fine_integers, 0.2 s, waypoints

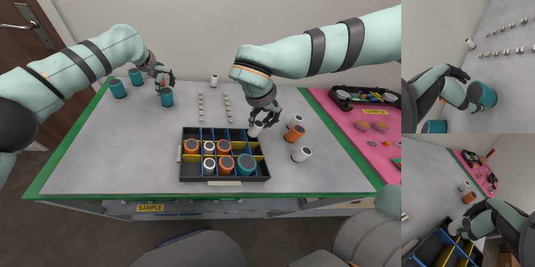R 424 -300 116, -1 0 -100, -17 -98 0, 27, tips 14 19 105, 18 58 106, 4 59 105. L 691 -50 91, 0 0 -100, -64 77 0, 60, tips 12 -3 105, 18 -75 105, 3 -75 105. Base. Head -17 38. Camera 218 -27 413, 56 -23 -79, -28 -96 8
42393,-30003,11641,-31279,2748,120,2658,1378,1905,10476,1844,5783,10558,374,5864,10545,69124,-4993,9061,-10689,29532,-32,5988,1227,-261,10474,1812,-7493,10541,330,-7524,10549,0,0,0,-2981,6546

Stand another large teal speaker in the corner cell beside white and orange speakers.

42405,-30013,8648,-31278,2737,142,1194,1564,3928,9951,1675,4479,10231,408,5157,10327,69173,-4971,7229,-10683,29549,-46,5274,1227,-530,10475,1813,-7010,10541,330,-7037,10548,-8,-10,-1,-2976,6543
